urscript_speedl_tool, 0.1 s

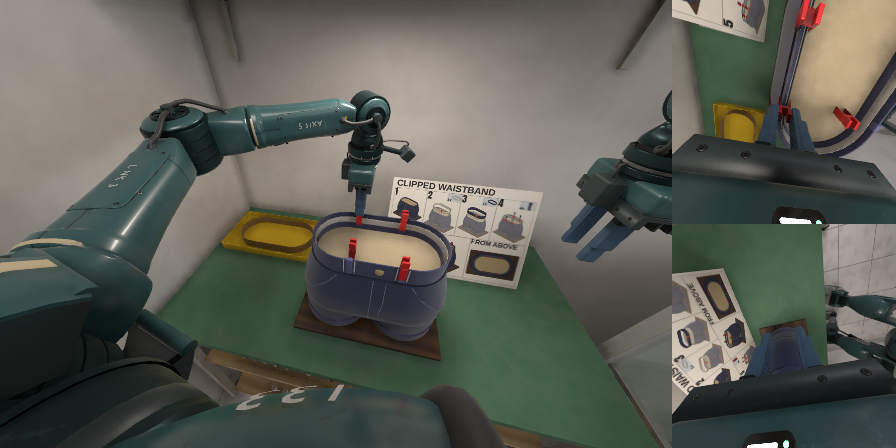R 388 253 251, -1 100 -1, -21 -1 -98, 32. L 59 313 434, 0 100 0, -23 0 -97, 16. Base. Head 25 40. Camera 609, 0 64 77, 100 0 0

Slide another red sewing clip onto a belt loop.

speedl(in_tool([0.000, 0.000, 0.000, 0.00, 0.00, 0.00]), a=5) # right
rq_move(181) # right
speedl(in_tool([0.000, 0.000, 0.000, 0.00, 0.00, 0.00]), a=5) # left
rq_move(180) # left
set_base([0.000, 0.000, 0.00])
set_head([0.00, 0.00])
